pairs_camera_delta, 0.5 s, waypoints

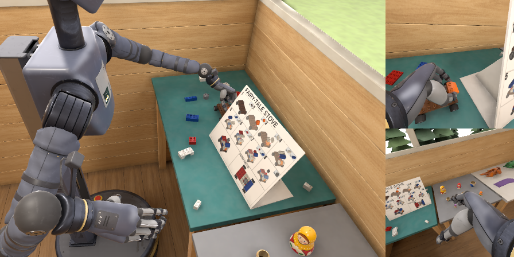R -122 178 662, 21 10 97, 93 28 -23, 96, tips 15 -12 123, 21 106 124, 4 106 125, -13 107 122, -28 104 102. L 184 -99 1417, 11 99 3, -97 12 -22, 15, tips 15 -26 124, 15 -67 125, 7 -45 63, -10 -42 56, -22 -41 51. Base. Camera 1723, 5 -74 -67

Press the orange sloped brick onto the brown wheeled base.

R: position x=+0 y=+0 z=+0 thumb thumb_x=+0 thumb_y=+0 thumb_z=+0 | L: position x=-2 y=+14 z=+15 grip=-15 thumb thumb_x=+1 thumb_y=-15 thumb_z=-4 index index_x=+2 index_y=+15 index_z=-4 middle middle_x=+0 middle_y=+0 middle_z=+0 ring ring_x=+0 ring_y=+0 ring_z=+0 little little_x=+1 little_y=+1 little_z=+1 | base forward=+0 left=+0 turn_left=+0.0
